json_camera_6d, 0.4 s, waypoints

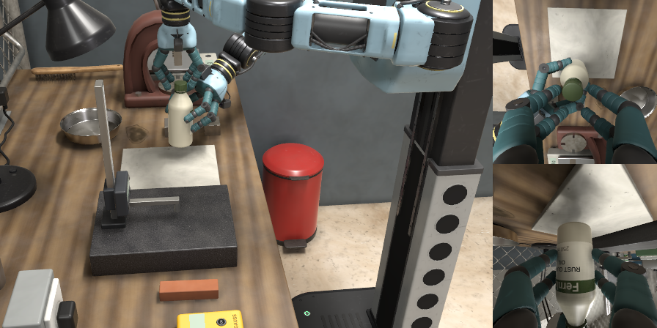R -146 -106 1327, -60 75 -27, 73 37 -58, 44, tips 18 -30 131, 19 29 131, -19 32 131, -19 -31 131. L -151 -187 1295, -2 85 53, -99 5 -12, 36, tips 19 26 131, 19 -27 130, -19 -17 129, -19 17 128. Camera 724, 2 -85 -53
{"right": {"position": [-0.146, -0.106, 1.327], "rotation": [0.331, 0.544, 0.771, 0.727, 0.375, -0.576], "gripper": 0.044, "thumb": [0.018, -0.030, 0.131], "index": [0.019, 0.029, 0.131], "middle": [-0.019, 0.032, 0.131], "ring": [-0.019, -0.031, 0.131]}, "left": {"position": [-0.151, -0.187, 1.295], "rotation": [0.132, 0.526, -0.840, -0.991, 0.053, -0.123], "gripper": 0.036, "thumb": [0.019, 0.026, 0.131], "index": [0.019, -0.027, 0.130], "middle": [-0.019, -0.017, 0.129], "ring": [-0.019, 0.017, 0.128]}}

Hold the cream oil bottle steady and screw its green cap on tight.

{"right": {"position": [-0.146, -0.107, 1.327], "rotation": [0.323, 0.544, 0.774, 0.732, 0.375, -0.569], "gripper": 0.030, "thumb": [0.019, -0.018, 0.128], "index": [0.020, 0.010, 0.126], "middle": [-0.018, 0.011, 0.125], "ring": [-0.018, -0.013, 0.127]}, "left": {"position": [-0.148, -0.188, 1.292], "rotation": [0.071, 0.537, -0.841, -0.997, 0.017, -0.073], "gripper": 0.036, "thumb": [0.019, 0.026, 0.130], "index": [0.019, -0.027, 0.131], "middle": [-0.019, -0.026, 0.131], "ring": [-0.019, 0.026, 0.131]}}
